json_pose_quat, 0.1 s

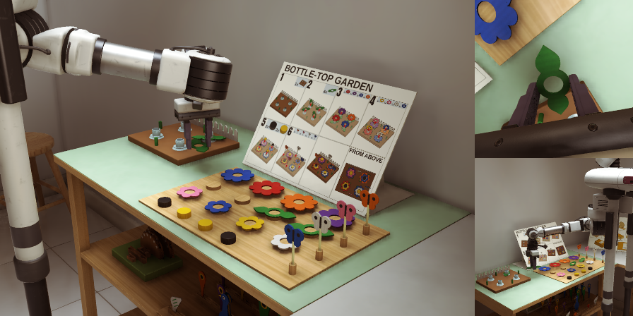R 715 -25 76, 1 -1 -100, -84 54 -1, 42. Base. Camera -360 -993 601, 73 57 -37, 61 -79 0
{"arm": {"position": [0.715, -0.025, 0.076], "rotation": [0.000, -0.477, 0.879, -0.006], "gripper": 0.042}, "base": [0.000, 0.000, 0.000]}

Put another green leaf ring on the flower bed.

{"arm": {"position": [0.740, 0.032, 0.082], "rotation": [0.004, -0.387, 0.922, -0.008], "gripper": 0.033}}
